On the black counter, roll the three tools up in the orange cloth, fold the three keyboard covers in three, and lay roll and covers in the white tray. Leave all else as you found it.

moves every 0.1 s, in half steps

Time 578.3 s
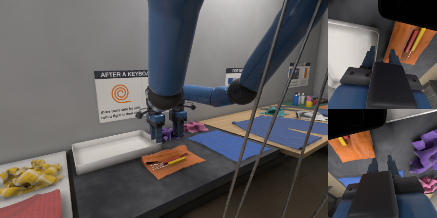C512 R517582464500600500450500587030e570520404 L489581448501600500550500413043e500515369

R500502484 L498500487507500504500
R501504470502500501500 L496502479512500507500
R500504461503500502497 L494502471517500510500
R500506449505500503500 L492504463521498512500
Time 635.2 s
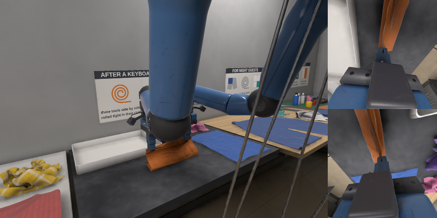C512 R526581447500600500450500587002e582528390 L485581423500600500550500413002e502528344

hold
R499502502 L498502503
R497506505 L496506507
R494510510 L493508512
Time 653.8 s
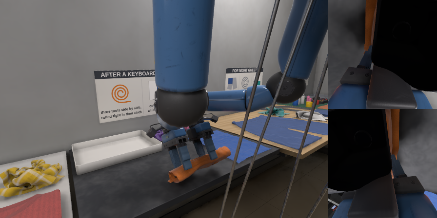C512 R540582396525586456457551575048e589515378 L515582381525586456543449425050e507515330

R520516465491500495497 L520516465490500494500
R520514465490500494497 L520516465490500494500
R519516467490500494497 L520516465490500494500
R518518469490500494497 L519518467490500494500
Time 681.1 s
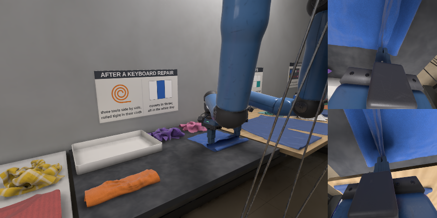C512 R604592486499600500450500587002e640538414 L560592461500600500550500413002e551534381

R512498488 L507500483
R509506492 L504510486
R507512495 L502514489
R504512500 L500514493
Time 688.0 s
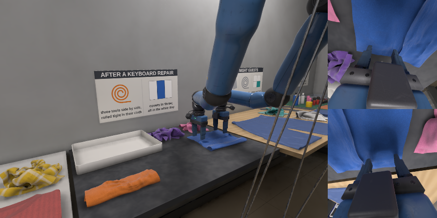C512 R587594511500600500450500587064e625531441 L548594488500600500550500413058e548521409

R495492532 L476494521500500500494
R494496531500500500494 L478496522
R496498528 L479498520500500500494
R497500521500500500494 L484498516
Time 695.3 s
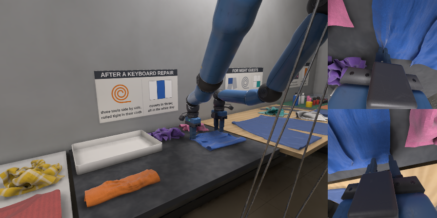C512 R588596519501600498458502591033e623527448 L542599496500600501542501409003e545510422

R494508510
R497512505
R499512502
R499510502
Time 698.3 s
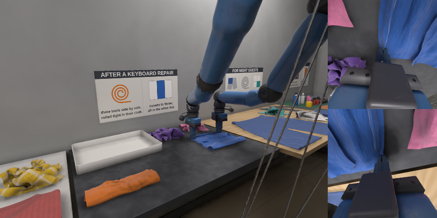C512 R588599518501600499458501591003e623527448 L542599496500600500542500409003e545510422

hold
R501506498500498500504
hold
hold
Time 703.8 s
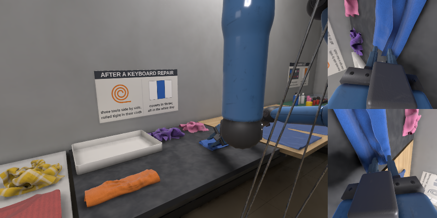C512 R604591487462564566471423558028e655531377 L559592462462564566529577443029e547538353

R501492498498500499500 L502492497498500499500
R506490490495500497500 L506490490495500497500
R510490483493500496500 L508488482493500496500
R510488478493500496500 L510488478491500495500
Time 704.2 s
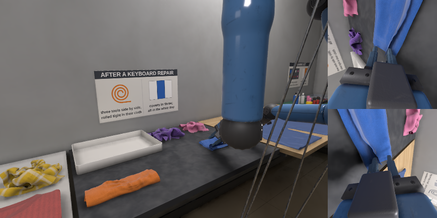C512 R605589485463568564470426560028e655530376 L561589459463568564531573440029e546538352

R509488480490500494500 L511490481490500494500
R509488484484500491532 L509488484486500492532
R505490491481500489500 L505488491480500491500
R500488500476500486500 L501488498475500488500
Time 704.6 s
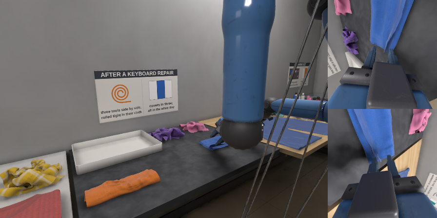C512 R607587482468578555464437569029e656530376 L562587456468578554535563431044e546538352

R498488503474500485500 L499488502474500485500
R499488502472500484500 L500488504472500484500
R499490502472500484500 L500490504472500484500
R496494502472500484500 L501492505474500485500
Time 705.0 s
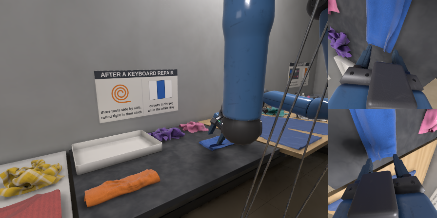C512 R606585482479590537458457580060e652534386 L562585457479591537542542420061e549538359

R492498502472500484500 L502498508474498485500
R489500503472500484500 L503502511472498484500
R488502505472500484500 L502502513472500484500
R488504505472500484500 L504502514474500485500
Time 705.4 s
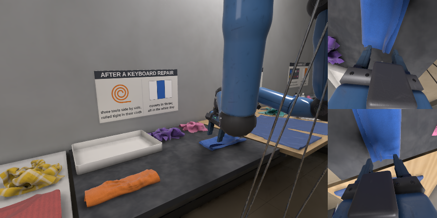C512 R604585483490598517454480587060e647537401 L563585460490598517546520413061e552537370

R489502503473500487500 L505502512474500485500
R489500503477500489500 L503500511476500486500
R490498501483500490500 L502498508483500490500
R494498499488500493500 L502498504490500494500
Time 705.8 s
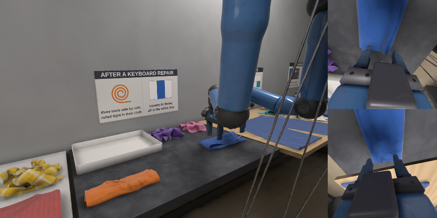C512 R602585484499600501453498588060e640538413 L564585462499600502547502412061e552534381

L502498501495500497500
R500500500 L498500499
hold
hold
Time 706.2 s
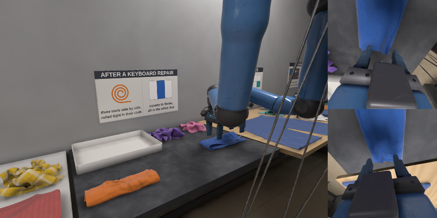C512 R602585484500600500454500589060e640538414 L564585462500600500547500412061e552534383

R506506497 L500506493
R513514494 L499514486
R519520488 L497520477
R523524484 L497526473
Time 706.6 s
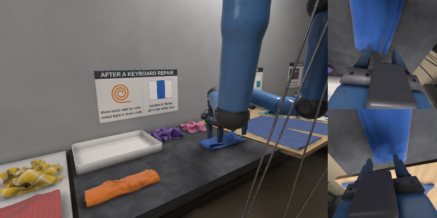C512 R605589482500600500453500589060e641538412 L563589458500600500547500412061e552535380

R521526484 L499528474
R517526487 L500526477
R510524490 L502522485
R508520491 L504520489
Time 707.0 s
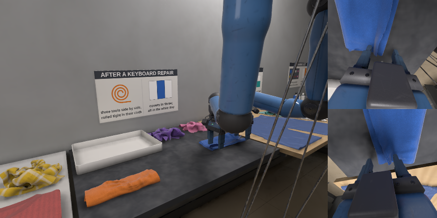C512 R608594479499600500454500589060e643538408 L563594454500600500547500412061e551536375

R508514486 L507514488
R510508483 L510508483
R510502483 L511502481
R511500481 L511500481
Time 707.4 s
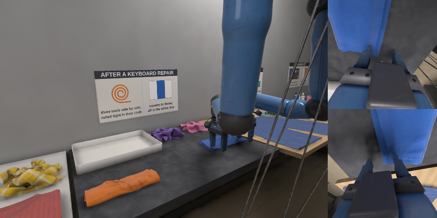C512 R610596475499600500453500589060e645538404 L565596450500600500547500412061e551536372

R508494482 L510494483
R508488486 L508488486
R505478491 L505478491
R500470500500498500494 L500470500502500501494
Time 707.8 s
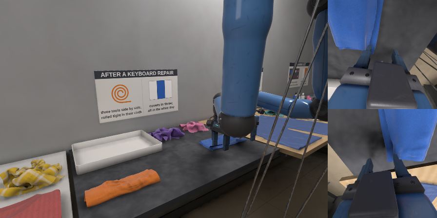C512 R612593473499600500454499589060e646537401 L567593448500600500547500412061e551537369

R490468517503498502500 L490468517503500502500
R480468535507498504500 L481468533507498504500
R475468543507498504500 L475468543509496505500
R473468547509498505500 L473468547509498505494
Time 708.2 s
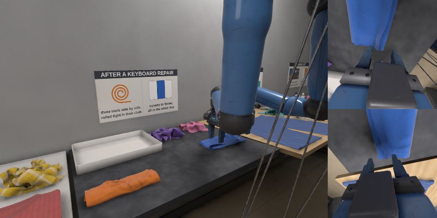C512 R607585481497600505452494588054e644538405 L563585455497600506548506413049e551536373

R472468548510498506494 L473468547509498505500
R473468547510498503500 L475470543509498505494
R479474536508498502494 L479474536507498504500
R486482524505498503500 L485482526505498503497
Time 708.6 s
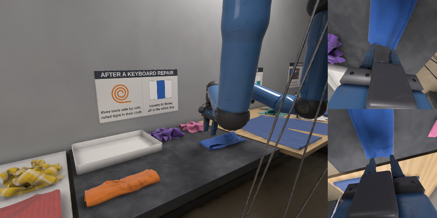C512 R602579490494599511451487586042e641538413 L557579464494599511549513414040e551535379

R492490514 L492490514
R498498503
hold
hold
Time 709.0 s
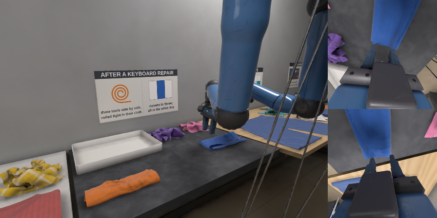C512 R601578491493599512451486586042e640538414 L557578465493599512549514414040e551535380

R497496505500500500494 L500496507500500500494
R491492511 L498492515
R486484520 L497484529
R481478528 L496478542
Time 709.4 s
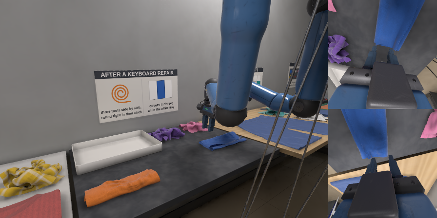C512 R600576493493599512451486586036e638538417 L557576469493599512549514414034e552534384

R476474537500500500496 L495474553
R471472541 L494472559
R470468543 L493468560500500500497
R471468541 L494468559
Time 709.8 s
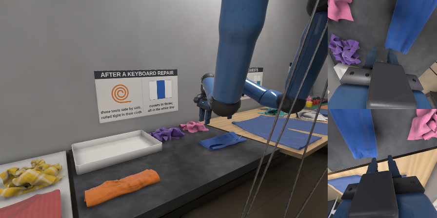C512 R594570502493599512451486586032e633536427 L555570481493599512549513414034e552528396

R471468541 L494468559502500501500
R471468541 L494468561
R470468543 L494468561
R470468543 L494468559
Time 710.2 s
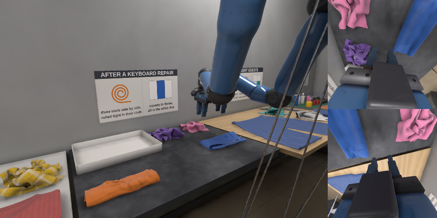C512 R586562513493599512451487586032e627532438 L554563496493599512549514414031e552521410

R475472539 L495472553
R480476530 L496476546
R485482521 L497482533
R490488513 L499488518
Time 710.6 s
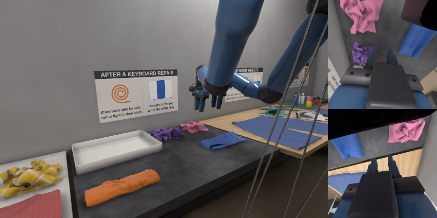C512 R583558519493599512451487586032e622528446 L553558505493599512549514414031e552513419

L499494506
hold
L500498500
hold
hold
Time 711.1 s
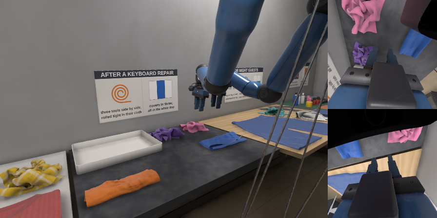C512 R582557519493599512451486586032e622528447 L553558506493599512549514414031e552512420

B505499500
B512499500
B519499500
B523499500
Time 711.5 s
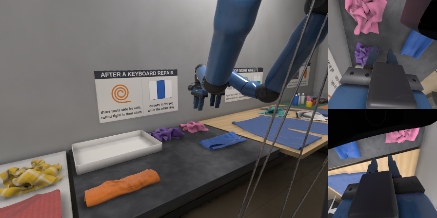C512 R581557522493599512451486586032e620528451 L552557508493599513549515414031e550512424

B525498500
B522498500
B516499500
B508500500
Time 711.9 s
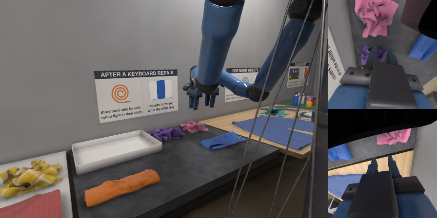C512 R575558533493599511451487586032e616528460 L546558520493599512549514414031e546512433

R504494493502500501500
hold
hold
hold
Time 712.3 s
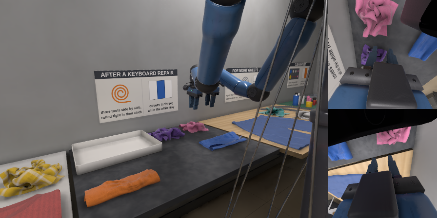C512 R576557532493599512451486586032e615528460 L546557519493599512549514414031e546512433

R498502503
hold
hold
hold
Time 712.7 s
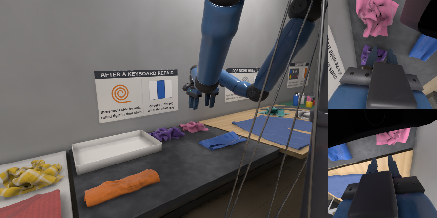C512 R576558533493599512451486586032e615528460 L546558520493599512549514414031e546512433

hold
hold
R500504500 L500504500
R499516502e500516500 L499516502e500516500
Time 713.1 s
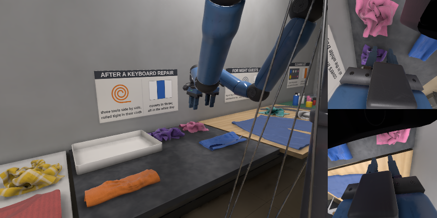C512 R576558532493599512451486586032e615528460 L546558519493599512549514414031e546512433

R500530500e500532500 L500530500e500532500
R500542500e500542500 L500542500e500542500
R500550500e501544498 L500550500e501544498
R501550498e501544498 L501550498e501544498
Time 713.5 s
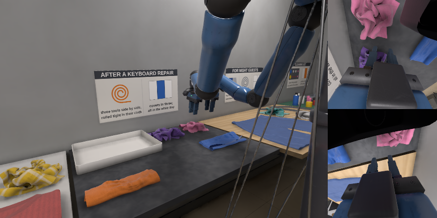C512 R576567533493599512451486586032e616536460 L546567519493599512549514414031e546520433

R501542498e501542498 L501544498e500542500
R500540500e500540500 L500540500e500540500
R500538500e500540500 L500538500e500540500
R500538500e500540500 L500538500e500540500
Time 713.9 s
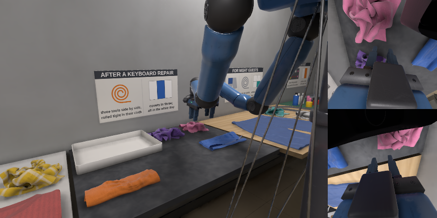C512 R576577533493599512451486586032e616545459 L546577519493599512549514414031e546529433

R500536500e499540502 L500536500e500540500
R500526500e498538503 L500526500e499540502
R500510500e498522503 L500510500
hold
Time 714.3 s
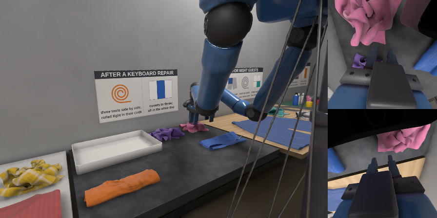C512 R576582533493599512451486586032e615553460 L546583519493599512549514414031e546537433

hold
hold
hold
R498508503498500499494 L499508502498498499500
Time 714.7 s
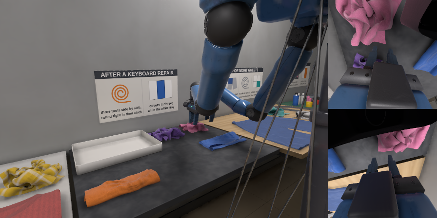C512 R576582533493599512451486586032e615553460 L546582519493599512549514414031e546537433

R498514508495500497500 L498514508495494497500
R497522517490500494500 L497522517491488495500
R495532525486500492500 L499532522489486491500
R493536524488500493494 L499534522489486491500
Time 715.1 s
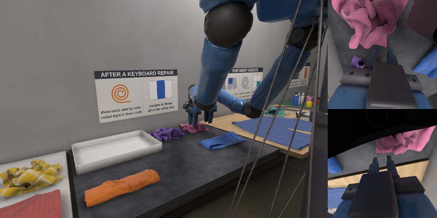C512 R575587536497600505450494587026e613549465 L546587523496600506556507418031e545530439

R494532518491500495500 L499532518491488495500
R497526510495500497494 L499526509495492497500
R498522503498500499500 L499522502
R500520500500500500495 L501522498
